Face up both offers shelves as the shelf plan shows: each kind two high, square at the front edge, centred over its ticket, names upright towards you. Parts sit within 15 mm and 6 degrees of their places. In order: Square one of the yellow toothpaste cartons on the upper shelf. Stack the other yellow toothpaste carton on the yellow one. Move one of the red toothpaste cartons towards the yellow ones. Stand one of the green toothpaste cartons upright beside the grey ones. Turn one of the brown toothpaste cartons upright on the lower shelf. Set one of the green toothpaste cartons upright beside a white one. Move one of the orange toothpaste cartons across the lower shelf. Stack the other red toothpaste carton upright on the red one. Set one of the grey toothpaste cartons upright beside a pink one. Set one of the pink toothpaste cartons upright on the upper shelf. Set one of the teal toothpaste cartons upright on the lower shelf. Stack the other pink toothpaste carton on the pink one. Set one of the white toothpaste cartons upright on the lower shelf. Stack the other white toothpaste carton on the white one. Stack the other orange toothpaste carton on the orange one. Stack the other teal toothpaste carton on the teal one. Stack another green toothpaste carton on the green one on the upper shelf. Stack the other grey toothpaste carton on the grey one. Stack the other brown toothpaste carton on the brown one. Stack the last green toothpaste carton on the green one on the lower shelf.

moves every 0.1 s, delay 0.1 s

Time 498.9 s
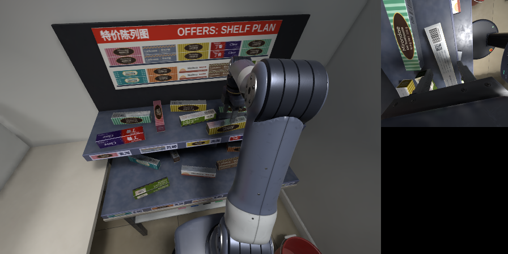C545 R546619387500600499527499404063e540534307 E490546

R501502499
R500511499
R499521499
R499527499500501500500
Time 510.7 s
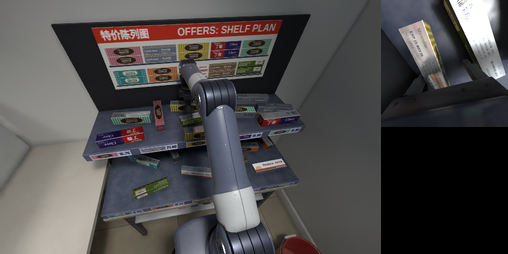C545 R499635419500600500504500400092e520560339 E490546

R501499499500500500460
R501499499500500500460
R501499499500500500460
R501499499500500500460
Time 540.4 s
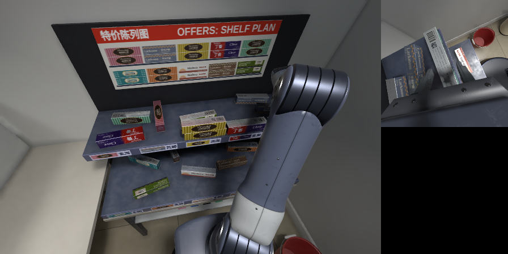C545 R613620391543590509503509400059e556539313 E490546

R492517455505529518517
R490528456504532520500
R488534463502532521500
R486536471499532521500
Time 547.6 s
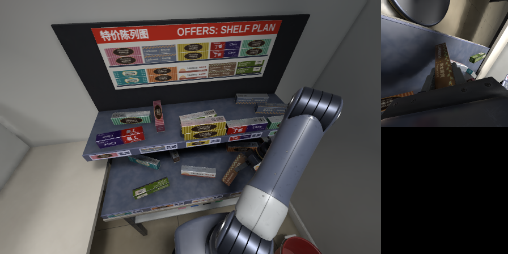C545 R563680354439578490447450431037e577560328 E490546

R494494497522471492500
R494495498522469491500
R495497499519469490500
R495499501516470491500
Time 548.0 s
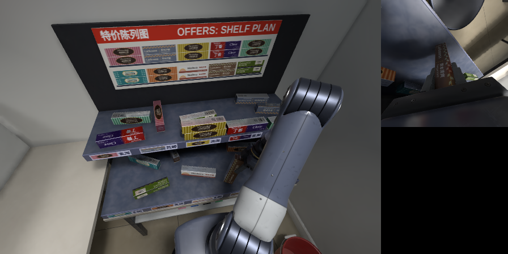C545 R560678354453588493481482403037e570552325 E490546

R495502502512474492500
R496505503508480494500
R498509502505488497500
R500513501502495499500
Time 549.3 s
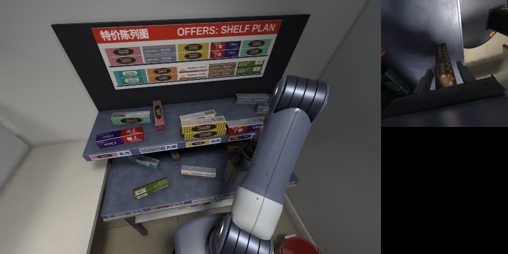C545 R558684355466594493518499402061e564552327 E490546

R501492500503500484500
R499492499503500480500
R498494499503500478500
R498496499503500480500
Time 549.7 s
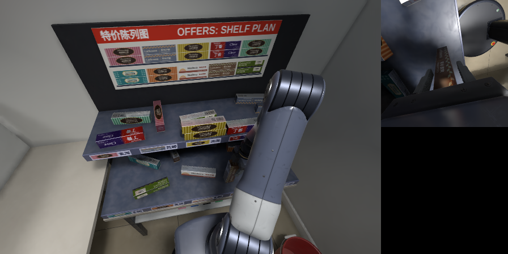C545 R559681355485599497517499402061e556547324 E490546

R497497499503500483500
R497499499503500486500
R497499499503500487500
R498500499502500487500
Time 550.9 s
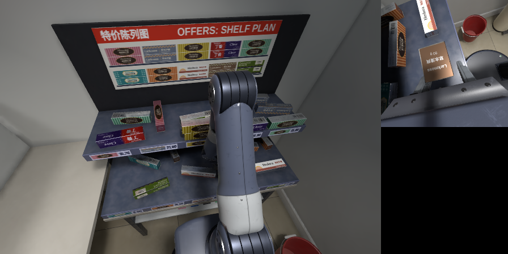C545 R556682354553584509518499402061e525552333 E490546

R504510500505500475500
R505509500504500479500
R506507500503500484460
R505504500502500491460
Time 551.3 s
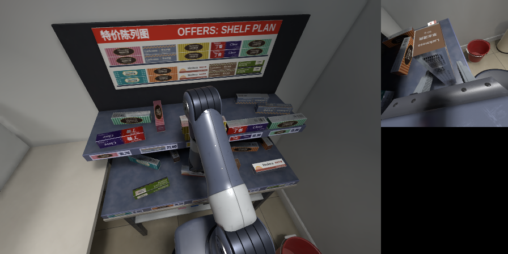C545 R557687354581557515518500402061e511569343 E490546

R502501500501500497460
R501499499500500500460
R501500499500500500460
R501500499
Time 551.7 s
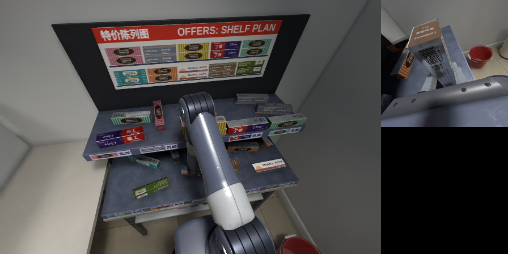C545 R558688355585550515518500402038e508575345 E490546

hold
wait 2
R502493499499500503500
R503486498499500506500
R506487497498500512500
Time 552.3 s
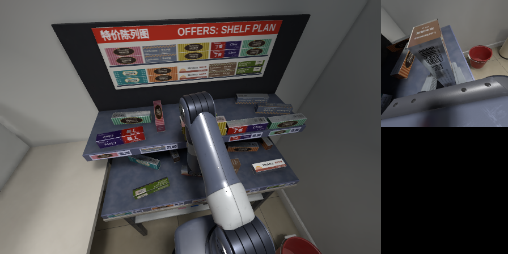C545 R558688354585550515518500402037e509573344 E490546

R509493496497500518500
R511497494496501524500
R511499493496501527500
R511502493495500528500
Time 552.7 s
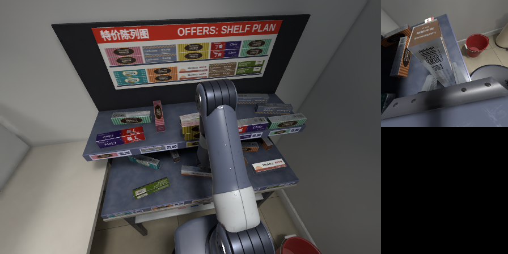C545 R561684353569571512517500402037e523558338 E490546

R511504493495500527500
R509504494496500523500
R507504496497500519500
R505504497498500515500
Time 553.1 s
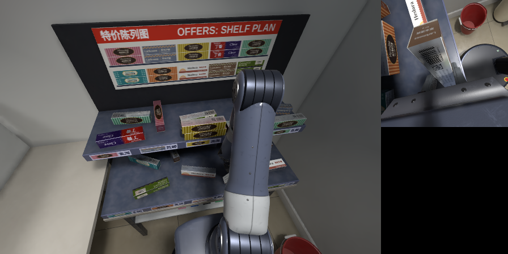C545 R565685350536593506517499401037e542548329 E490546

R505504497498500512500
R505504497498500511500
R504505497498499512500
R504506496498499512500
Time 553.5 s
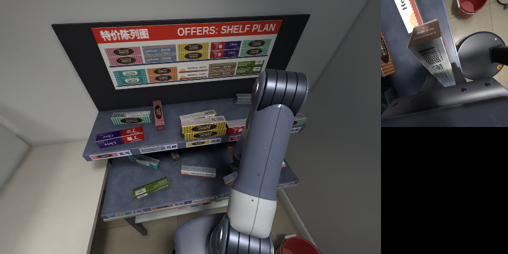C545 R568687349516599502516500401037e552548327 E490546

R505506496497500513500
R506508495497500517500
R507510495497500521500
R508511495497500522500
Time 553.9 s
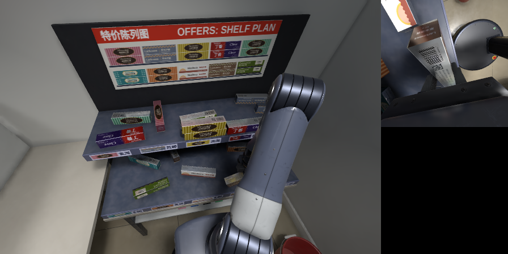C545 R570691348495600498517499401037e563551327 E490546

R507511495497499522500
R506510495497499518500
R505508496498500514500
hold
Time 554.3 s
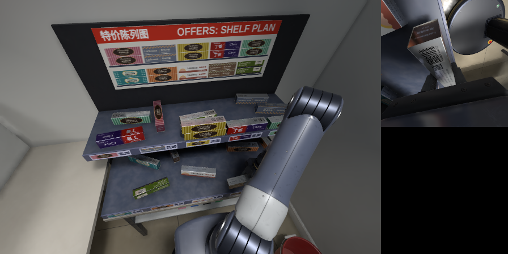C545 R573696346465593493518499402037e578561328 E490546

R500500499500500502500
R499499499
hold
R501501500
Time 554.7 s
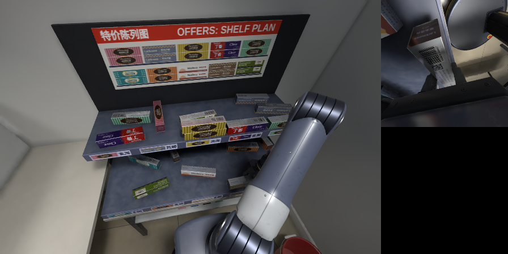C545 R573697345458591492517500402037e582564328 E490546

R502505499499500504500
R503510498498500508500
R502514498499500507500
R501514498500500503500
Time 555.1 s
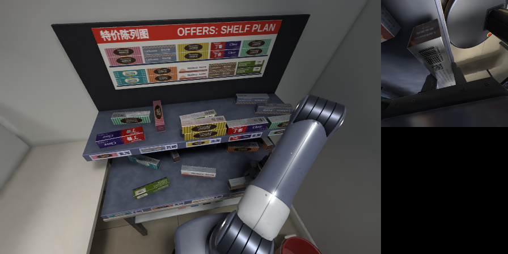C545 R574699345453588491517499402037e585568329 E490546

R500509499
R500505500500500500518
hold
R499500499
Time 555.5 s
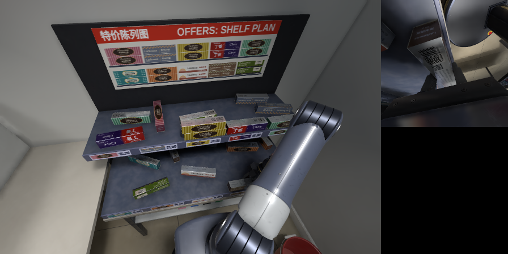C545 R575704345450586491518500402043e587573331 E490546

hold
hold
hold
R502488500
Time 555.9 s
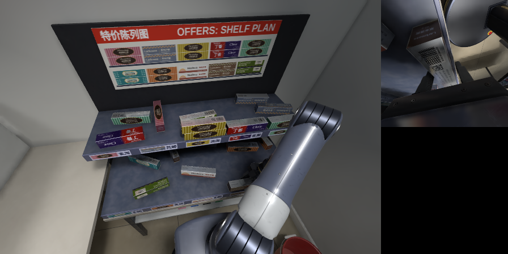C545 R574704345450586491518500402055e587573331 E490546

R502475500
R492467498500499500500
R479465496500498499500
R462467495500498499500
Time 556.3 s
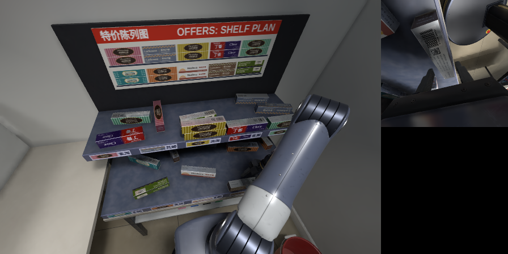C545 R572693344451587490518500402055e584565328 E490546

R449473494501497498506
R440482494502496498500
R436491495502496498500
R434498496501496498500
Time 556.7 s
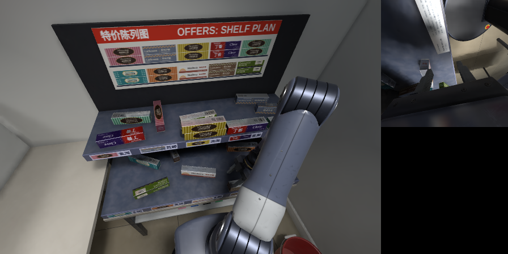C545 R550683342454588490523501403061e568552325 E490546

R433502496501496498500
R433504497502496498500
R435505497502496498500
R436506497501496497500
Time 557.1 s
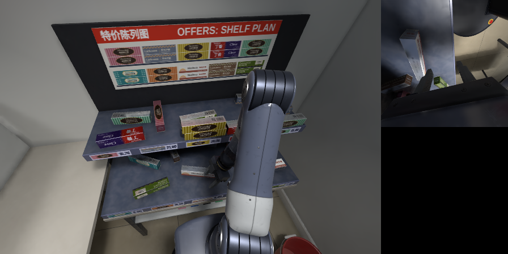C545 R521684340459590489529501404061e546549329 E490546

R435507497500497497500
R435506498500497498500
R434506499500497499500
R433505500501497499500
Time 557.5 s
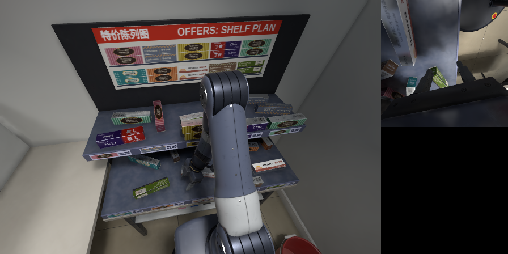C545 R493687339464592487534500406061e522550330 E490546

R434504501501497499500
R439502501500498499500
R444501501500498499500
R455500502501498499500
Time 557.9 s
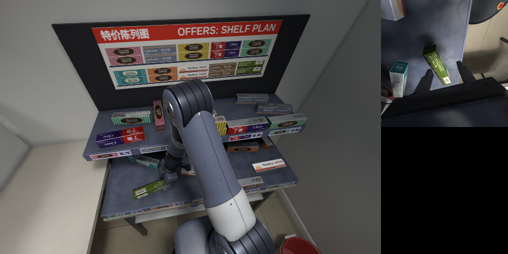C545 R466689338467593486538499408061e502553325 E490546

R467500502
R482500501500499500500
hold
hold
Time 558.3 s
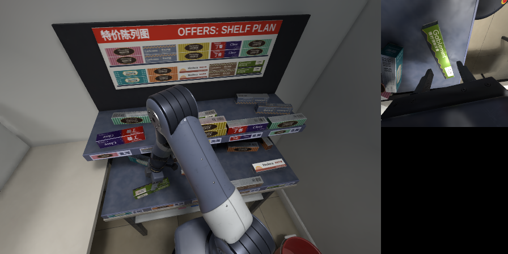C545 R454689339469594485540499408061e493556322 E490546

R501499500
R500501500
R498511499
R496522498
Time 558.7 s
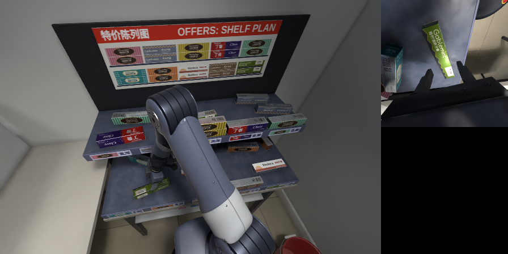C545 R453689339469594485540499408061e493556322 E490546

R495527498
R495527498
R496522497
R497516498
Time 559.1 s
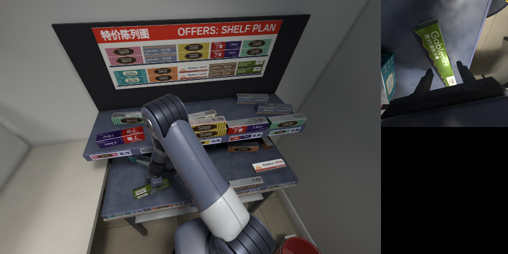C545 R451700338469594485540499408061e488565326 E490546

R500508499
hold
hold
R501499500500500500460
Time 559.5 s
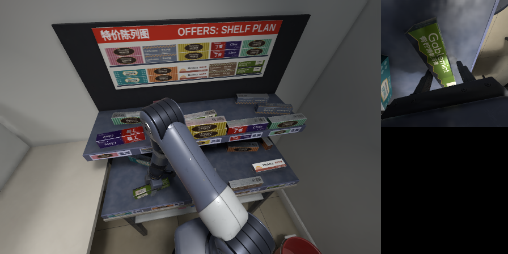C545 R450705337469594485540499408061e485569328 E490546

R501499500500500500460
R500499500500500500460
R501499499500500501460
R501499499500500501462
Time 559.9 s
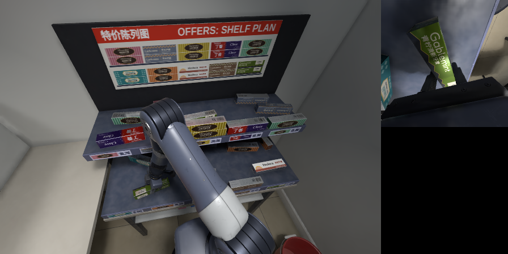C545 R450705338469594485540499408038e485569328 E490546

hold
hold
R501500500500500500500
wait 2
R503492500500500499500
R507484500501501497500
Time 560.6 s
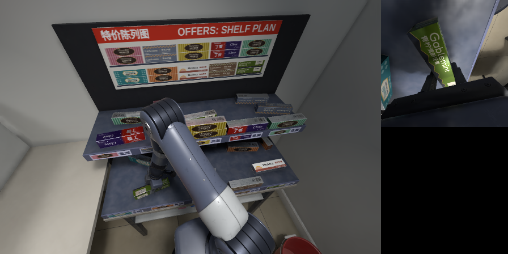C545 R450705338468594485540499408037e485569328 E490546

R515482499501501494500
R522485499502501491500
R529486500503501487500
R534487500503502484500
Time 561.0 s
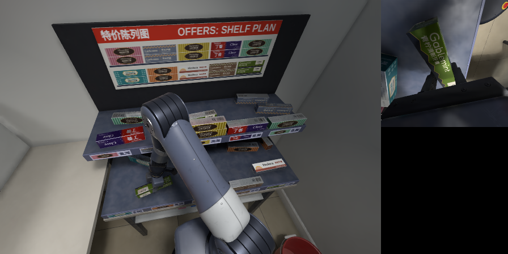C545 R455699338475596487539498408037e489562324 E490546

R539486500504502482500
R543486501505502480500
R549486501505503478500
R555485502506503475500
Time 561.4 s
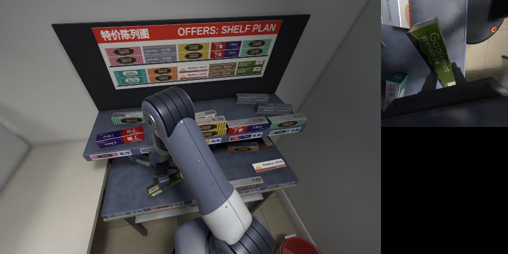C545 R472693338502600494535493407037e492555320 E490546

R558485503507503473500
R559485503508503471500
R559486504509503471500
R558488504509502472500
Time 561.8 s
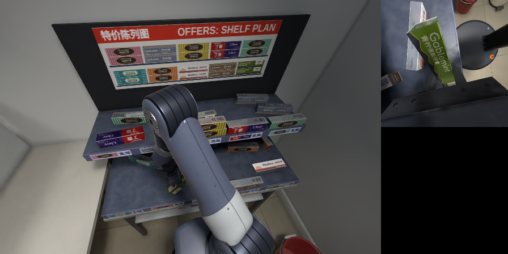C545 R497686340539592502527491404037e493553318 E490546

R558491504509502472500
R558492504509502472500
R552494504508502474500
R545496503507501477500
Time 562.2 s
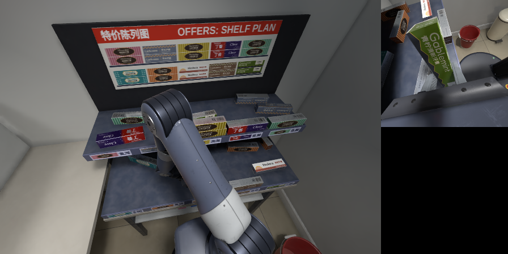C545 R518683342569571511521494402037e490560323 E490546

R537498502506501481500
R528499501505501486500
R515500500503500493500
R505500500
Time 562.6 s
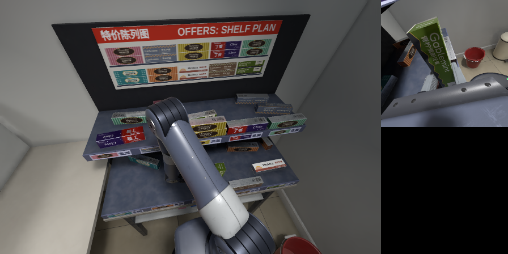C545 R537681344589544515518499402037e488572332 E490546

R502499499500500499500
hold
hold
hold
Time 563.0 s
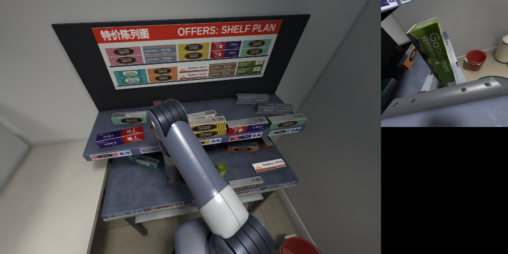C545 R538681344590541516518499402037e487573332 E490546

hold
hold
R501500499
hold
R501500500
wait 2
R509503500501500496500
R515507501502500493500
R512510501502500495500
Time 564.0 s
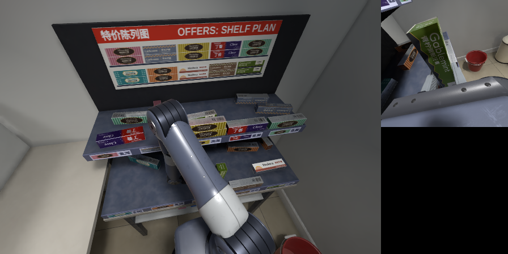C545 R540682344591539516518499402037e487575334 E490546

R506512499501500497500
R502509499
R501505500500500500524
hold
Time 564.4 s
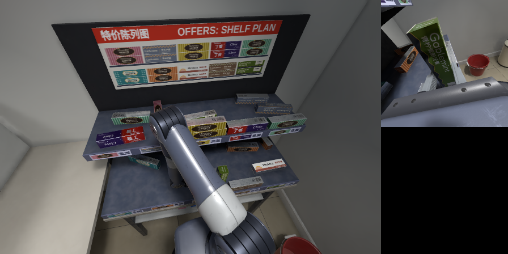C545 R543687344593534516518500402037e486583338 E490546

hold
hold
hold
hold
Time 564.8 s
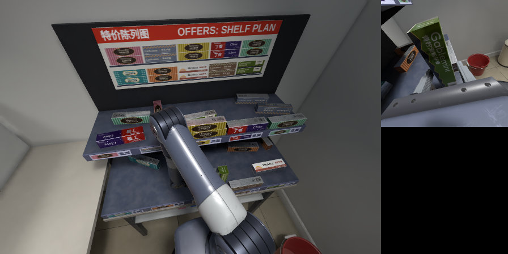C545 R543687344593534516518500402061e486583338 E490546

R500499499500500502500
R498497499499500509500
R497495499497500516500
R497492499496500522500
R496491499496500527500
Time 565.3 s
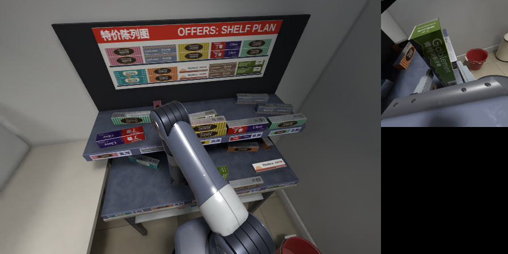C545 R542686344588546515518500402061e490575336 E490546

R497491499495500529500
R499490499495500529500
R500490499495501529500
R501491499495501528500
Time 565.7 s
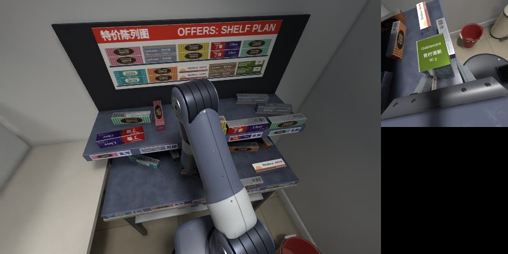C545 R540682344561578511518500402061e509553328 E490546

R501493499496500525500
R502494500496500523500
R502495500496500519500
R501496501497500517500
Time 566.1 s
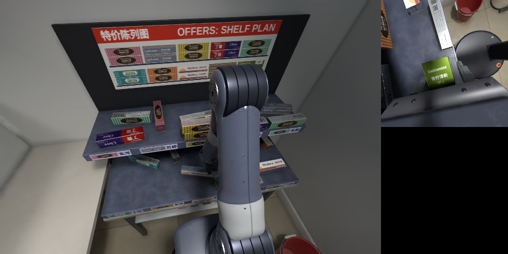C545 R540679343527596504517499401061e528541320 E490546

R501497500498500516500
R502497499498499515500
R501498499497499517500
R501498500496500519500
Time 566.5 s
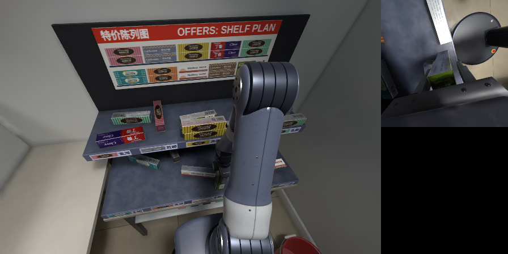C545 R541678344503600500517500401061e538539317 E490546

R501498500496500523500
R500498499496500527500
R500498501496500529500
R499498501496499529500
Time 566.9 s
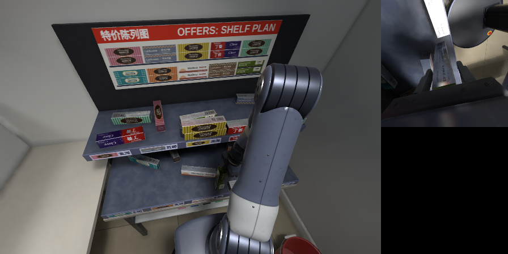C545 R541677344469595494517499401061e551542320 E490546

R498499500496499527500
R497499499496500524500
R497500498496500520500
R497500498497500516460
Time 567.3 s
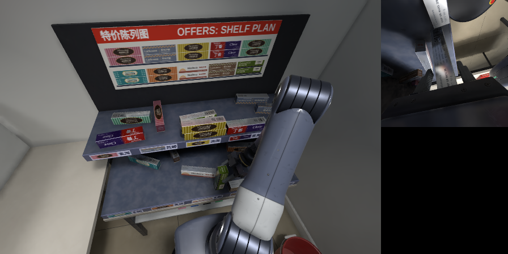C545 R540676344435575488518500402061e566553327 E490546

R497500499499500509460
R498500499500500503460
R499500499500500500460
R500500499499500500462
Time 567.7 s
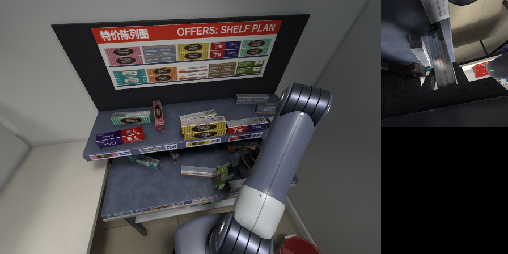C545 R539676344424564486518500402038e572559330 E490546

hold
hold
hold
R502488500501500498500
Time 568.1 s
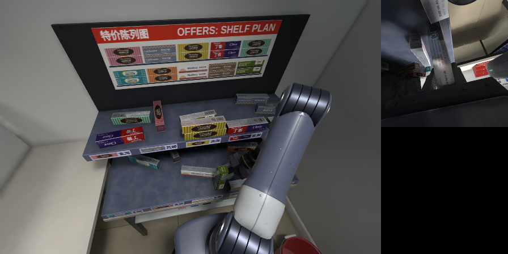C545 R539676344424564486518500402037e572559330 E490546

R504475502501500496500
R510468505503501492500
R517468507506500487500
R527475510509499482500
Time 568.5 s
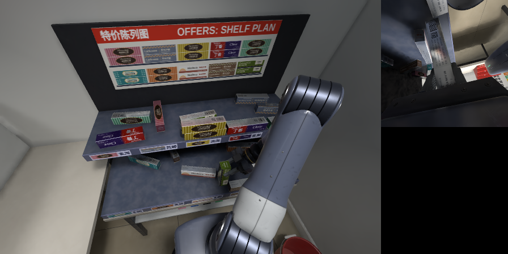C545 R543666345430571489517502401037e567550323 E490546

R535486512510499478500
R543497512511498474500
R548506511510498472500
R551514510509499471500
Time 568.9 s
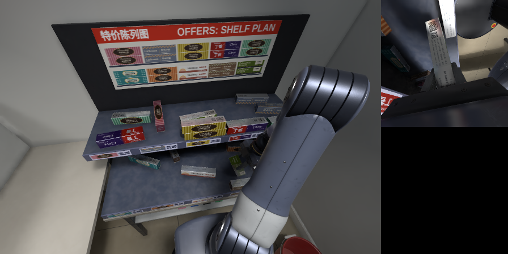C545 R556661350454589499521509403037e560539310 E490546

R553520508507500471500
R553523504505502471500
R551524502504503473500
R541522501503503478500
